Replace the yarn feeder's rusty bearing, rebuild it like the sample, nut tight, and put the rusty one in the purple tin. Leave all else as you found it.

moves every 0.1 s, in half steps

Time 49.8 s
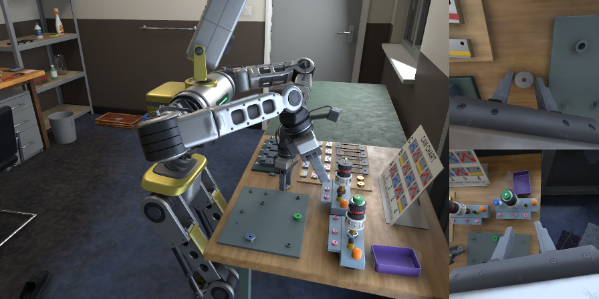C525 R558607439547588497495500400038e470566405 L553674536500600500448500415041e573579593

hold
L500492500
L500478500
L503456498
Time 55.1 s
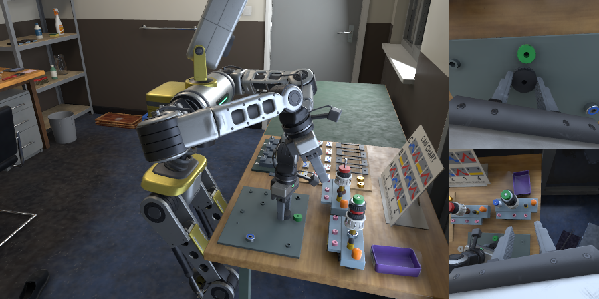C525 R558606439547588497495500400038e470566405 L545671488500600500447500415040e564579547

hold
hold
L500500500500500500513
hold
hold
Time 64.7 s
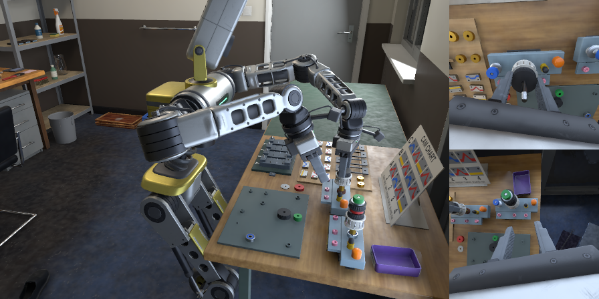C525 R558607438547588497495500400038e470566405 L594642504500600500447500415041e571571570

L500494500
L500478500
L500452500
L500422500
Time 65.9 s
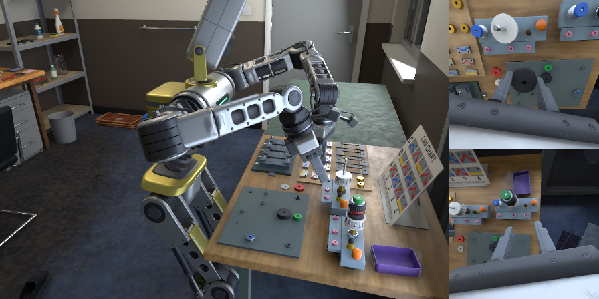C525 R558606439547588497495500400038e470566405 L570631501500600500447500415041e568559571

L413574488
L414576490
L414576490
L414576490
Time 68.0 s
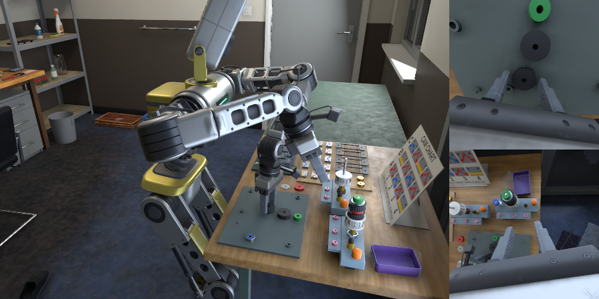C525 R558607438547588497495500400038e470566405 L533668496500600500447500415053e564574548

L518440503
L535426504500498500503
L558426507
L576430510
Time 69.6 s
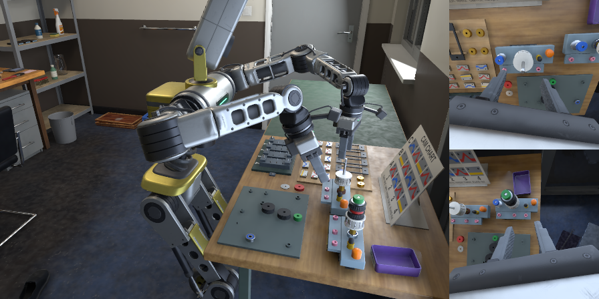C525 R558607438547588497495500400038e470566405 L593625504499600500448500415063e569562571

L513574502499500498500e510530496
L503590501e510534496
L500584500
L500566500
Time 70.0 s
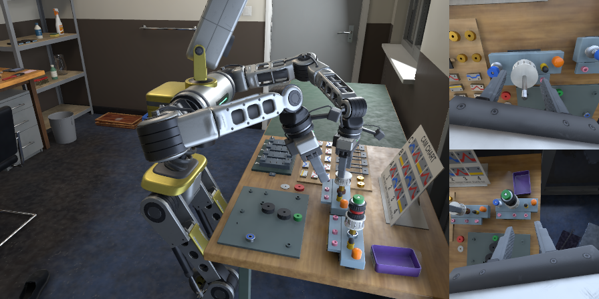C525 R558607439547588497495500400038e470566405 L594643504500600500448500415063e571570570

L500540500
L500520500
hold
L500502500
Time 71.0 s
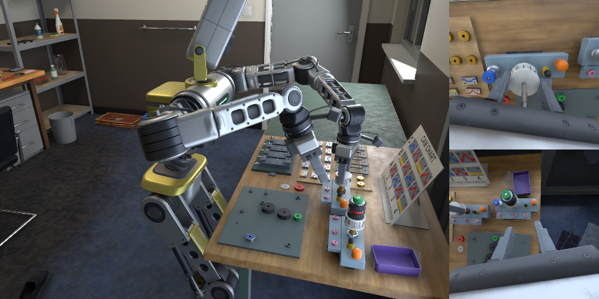C525 R558607438547588497495500400038e470566405 L594647504500600500448500415049e572573570

L500492500
L500476500
L500452500
L500424500
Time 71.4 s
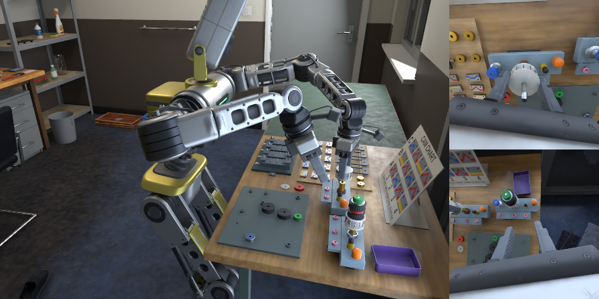C525 R558607438547588497495500400038e470566405 L594640504500600500448500415049e571570570

L500404500
L498402501
L491418501
L473446502
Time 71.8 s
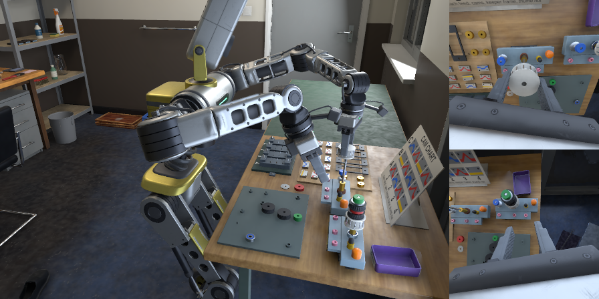C525 R558607438547588497495500400038e470566405 L593621504500600500448500415049e569561572

L452474506
L428502509
L416530509e496486521
L419558510
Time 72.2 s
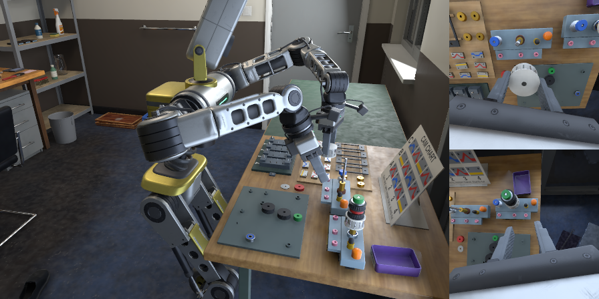C525 R558607439547588497495500400038e470566405 L578623506501600500448500415049e568557576

L426578510
L431586510
L431588510
L431588507
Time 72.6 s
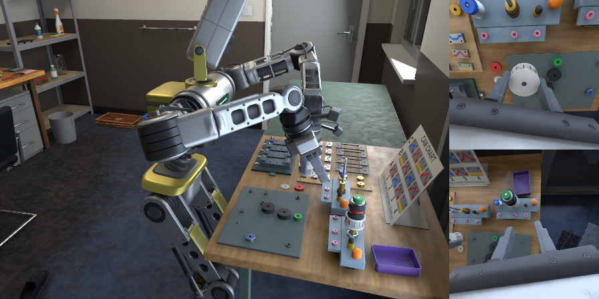C525 R558606439547588497495500400038e470566405 L563642508500600500448500415049e569561576

L431588507
L433588509
L441586508
L463578504e501536464
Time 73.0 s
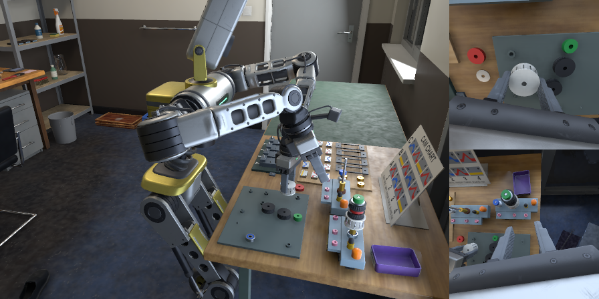C525 R558606438547588497495500400038e470566405 L551658509500600500448500415049e571569569

L482562502e500528474
L494540501
L498520501
hold
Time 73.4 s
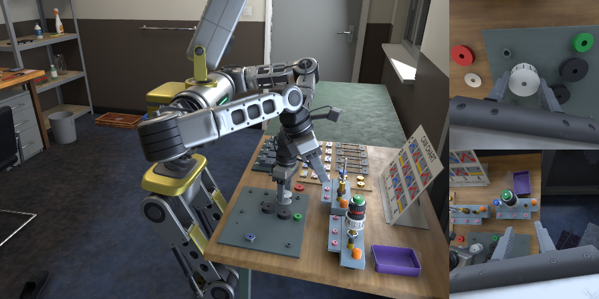C525 R558607439547588497495500400038e470566405 L548668510500600500448500415049e571573565

hold
L500500500500500500512
hold
hold
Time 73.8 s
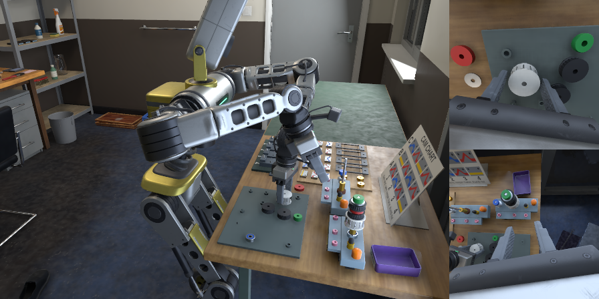C525 R558606439547588497495500400038e470566405 L548668510500600500448500415061e571573565

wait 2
L502486499
L504468500499502498494
L520442497496506493500
L539420495490508487493
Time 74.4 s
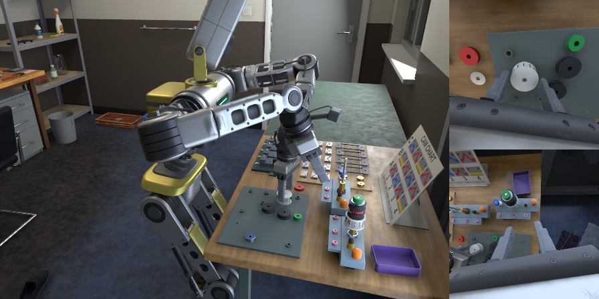C525 R558607438547588497495500400038e470566405 L550662509502600499446500416055e571569568

L559410492484512482500
L571408489481514477492
L575408489480516475500e486448558
L575408489480516475493
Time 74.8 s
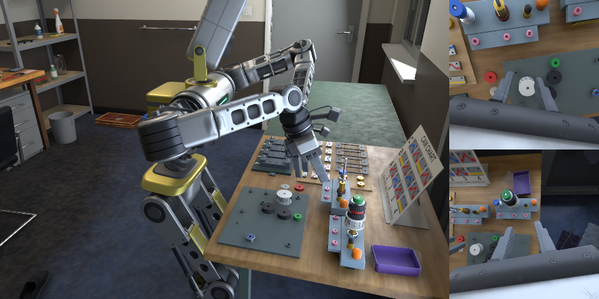C525 R558606439547588497495500400038e470566405 L564642507517597484438498422040e568558580

L575408489480516475500
L575412489480516475497
L583430489485512479500
L588454491490508487500
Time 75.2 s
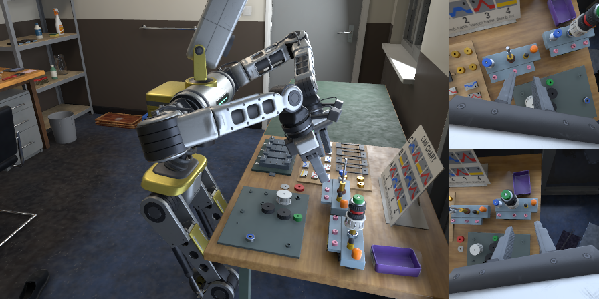C525 R558606439547588497495500400038e470565405 L580624505531590469429500429030e566553591

L580484493e504512510
L562510495499502498500
L536542497
L515572498
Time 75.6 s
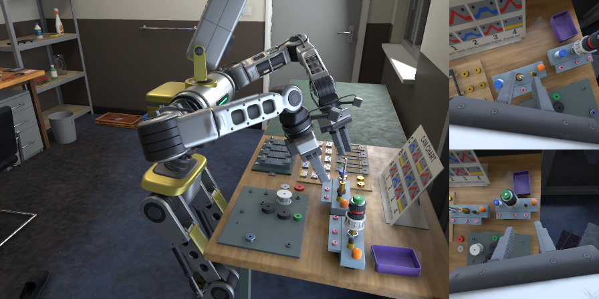C525 R558607438547588497495500400038e470566405 L594625504532588466428500431030e568557591

L503596501
L500606500e518546480
L498602501e515544479
L500586500e512540481
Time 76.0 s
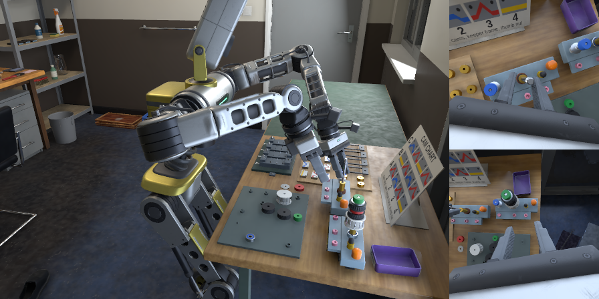C525 R558606438547588497495500400038e470566405 L594646504532588466428500431030e571567587

L500558500
L500532500
L500512500
hold
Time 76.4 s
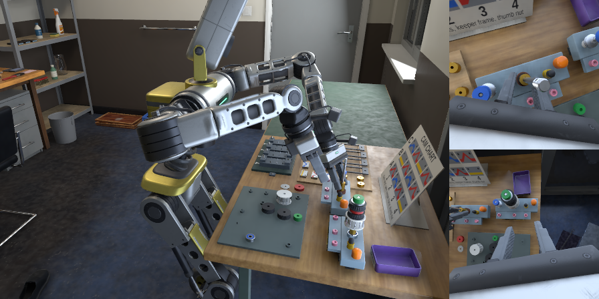C525 R558607439547588497495500400038e470566405 L594655504532588466428500431030e572572585

hold
L500500500500500500477
hold
hold
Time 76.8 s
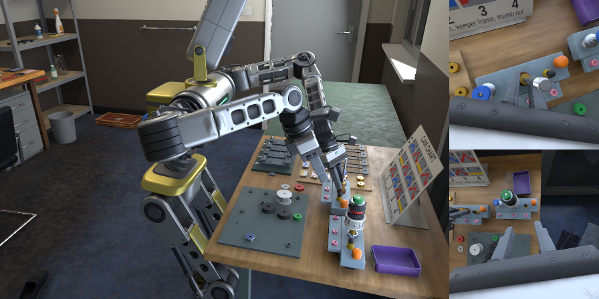C525 R558606439547588497495500400038e470566405 L594655504532588466428500431016e572572585

hold
L500498500
L500484500
L500466500
L500436500
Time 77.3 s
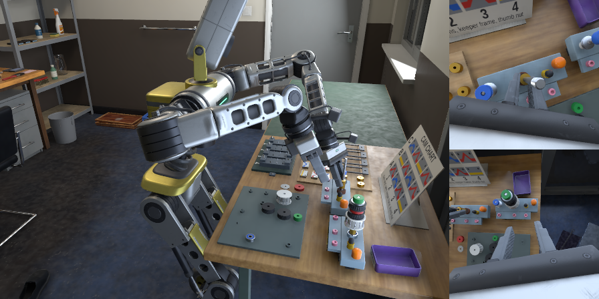C525 R558607438547588497495500400038e470566405 L594653504532588466428500431016e572570586

L500408500
L500390500e481442519
L500388500e478444518
L494406499e481456514
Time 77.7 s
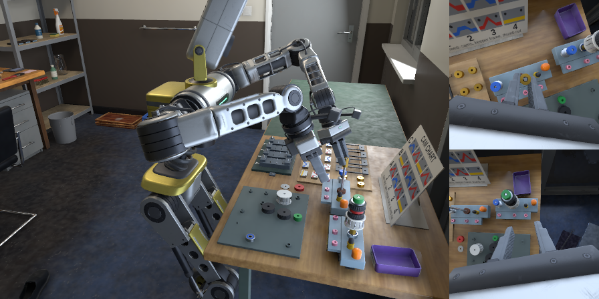C525 R558607439547588497495500400038e470566405 L594630504532588466428500431016e568559590

L485430498
L460460492
L437488489
L428522486
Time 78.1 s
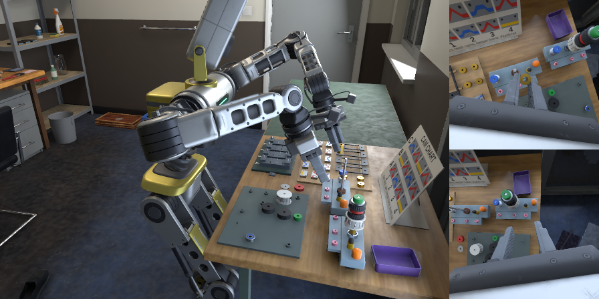C525 R558606439547588497495500400038e470566405 L586620502532588466428500431016e566553591

L432548488
L437576489
L443592491e513524452
L443600491
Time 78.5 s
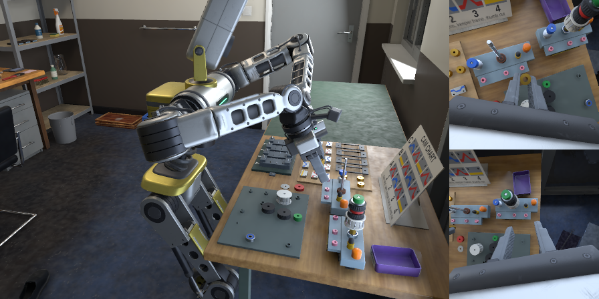C525 R558606439547588497495500400038e470566405 L573635500533588466428500431016e567556583

L444600490
L445602491
L448600492e513572445
L459590495e507568451
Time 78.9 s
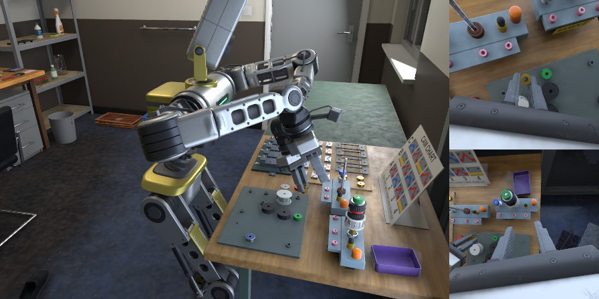C525 R558607439547588497495500400038e470566405 L562654498532588466428500431016e571569571

L476578496e504560465
L490556499
L498532501
L501512502
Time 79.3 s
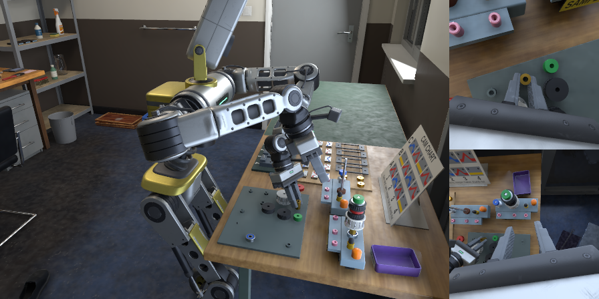C525 R558607439547588497495500400038e470565405 L558669497532588466428500431016e572579566

hold
hold
L500500500500498500512
hold
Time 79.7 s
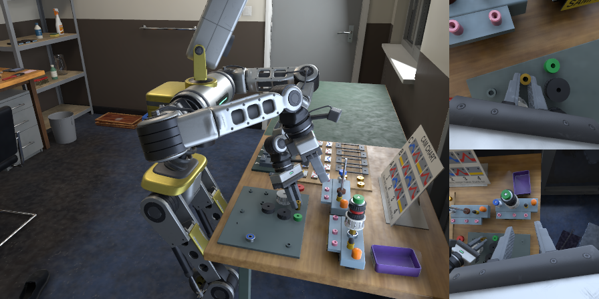C525 R558607439547588497495500400038e470565405 L558670498533588466428500430027e572579566

hold
hold
L500494500
L500478500
L499462498500502500500
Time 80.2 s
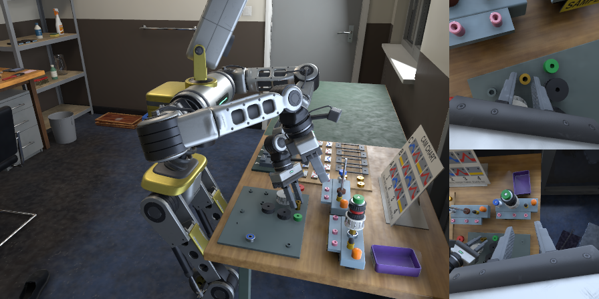C525 R558607438547588497495500400038e470565405 L558668498533588466428500430028e572578566

L495454496500506500500e495460508
L490460487500512500500e494462501
L478478476500522500500e494478490
L467492466500532500503e493490476
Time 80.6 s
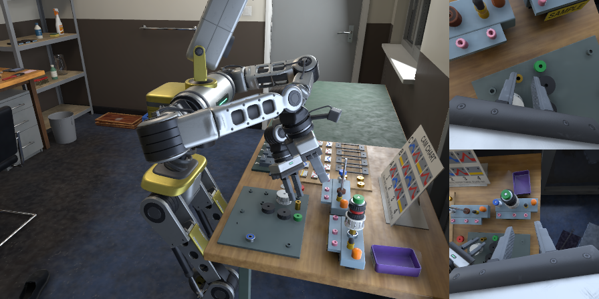C525 R558606438547588497495500400038e470566405 L555660495529588463422500437028e571571566

L463500462500538500500
L462500460500538500500
L460500461500538500500
L460500461500540500500e488492470
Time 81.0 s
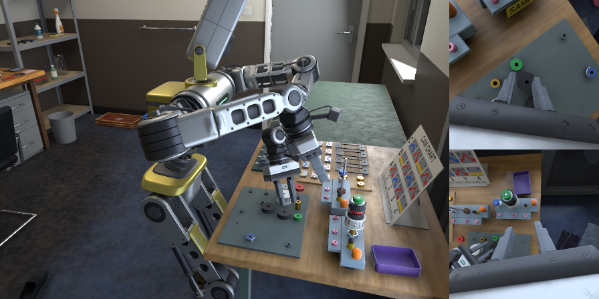C525 R558607439547588497495500400038e470565405 L548660488520588458409500458031e569571561

L461500463500540500500e486488469
L461500463498540501503e483484468
L460500461498538501500e482486467
L460498461500538500500e480486463
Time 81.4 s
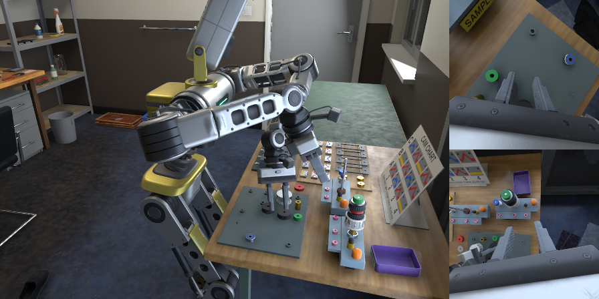C525 R558607438547588497495500400038e470566405 L538660478505588453401500490034e565568553

L461500463500540500500e479488461
L461500463500540500500e481494465
L462500465500538500500e488510472
L459500464500540500503e494522478
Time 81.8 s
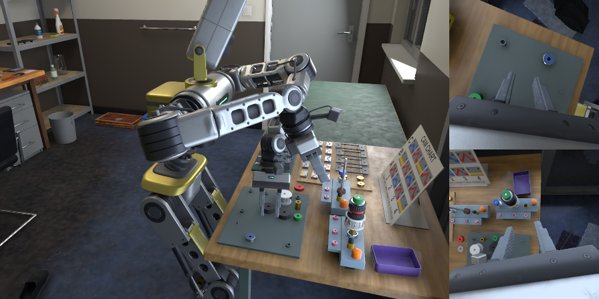C525 R558606439547588497495500400038e470566405 L531660471493588454401500515034e562567546

L460500466500540500500
L460500466500540500500
L460500466500540500500
L461500467498538501500
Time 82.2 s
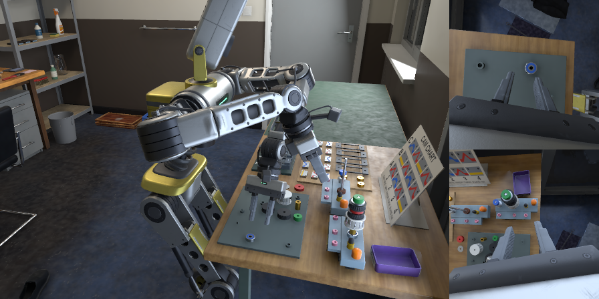C525 R558606439547588497495500400038e470566405 L522660464480589458410500543037e560574541

L465502470497536499500
L474508476499530498503
L484516486500518500500
L493520493
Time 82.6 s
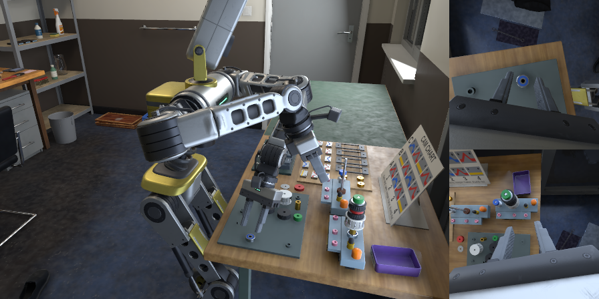C525 R558607438547588497495500400038e470566405 L515662458470588464423500564040e559583538

L499512498
L500504500
hold
hold
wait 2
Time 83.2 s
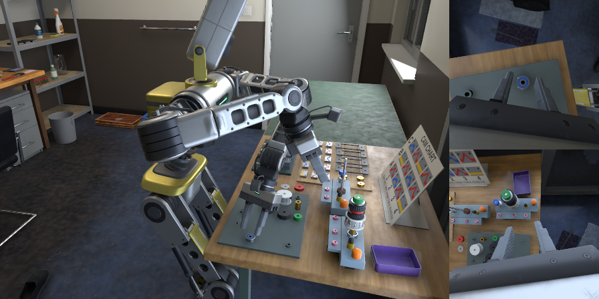C525 R558607438547588497495500400038e470566405 L515663458470588464423500564040e559584537

L499504503
L500512504
L499522503
L500530500
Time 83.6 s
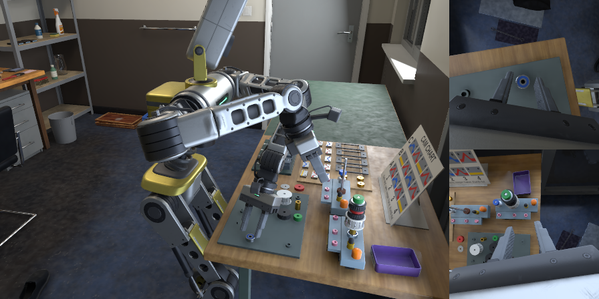C525 R558607439547588497495500400038e470566405 L515667458470588464423500564040e559586537

L498526501
L500518500
Le499512498
hold
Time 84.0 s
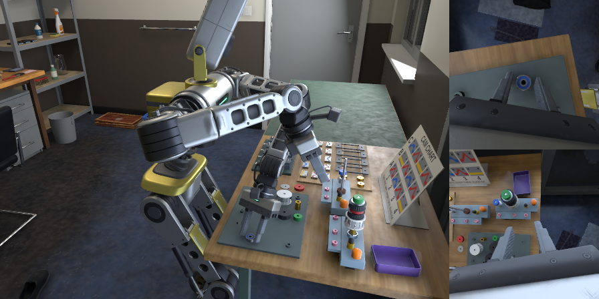C525 R558607438547588497495500400038e470566405 L515670458470588464423500564040e558589537

hold
hold
L500500500500500500473
hold
hold
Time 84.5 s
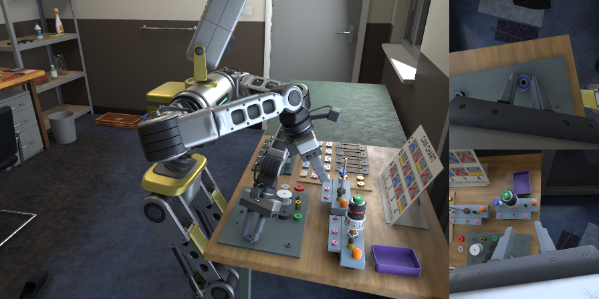C525 R558606438547588497495500400038e470566405 L515670458470588464423500564025e558589537

hold
L500492500
L500476500
L506456506500498500500
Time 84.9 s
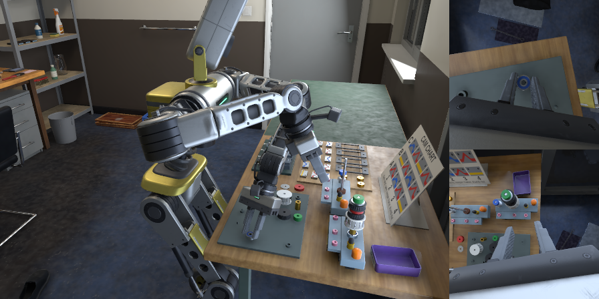C525 R558607438547588497495500400038e470566405 L515668458470588464423500564025e559587537

L515440517500494500500
L534438533500484500500
L553450552500474500500
L567462567500468500500
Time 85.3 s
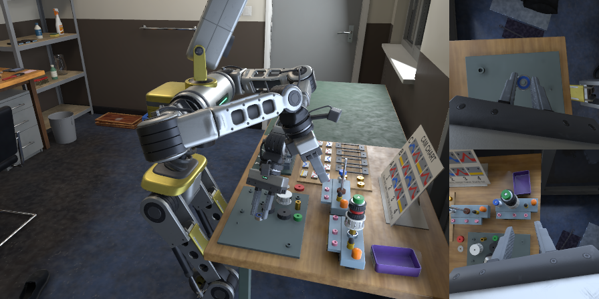C525 R558607438547588498495500400038e470566405 L524655467476588460415500552025e563576546

L572466575500466500500
R505502509 L575466576502464499500
R511504522500498500500 L576466578502462499500
R525506545 L576468578501462502500
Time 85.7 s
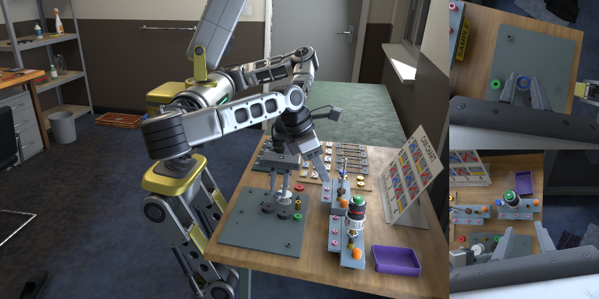C525 R559607441547588498495500400038e471565406 L538648481486588455405501530025e568563564

R539510572500496500500 L576468578501464502500
R552514588500494500500 L579468578500464500500e495462595
R553516594500494500500 L579468578502464499500
R555516598500494500500e591464550 L576466578502462499500
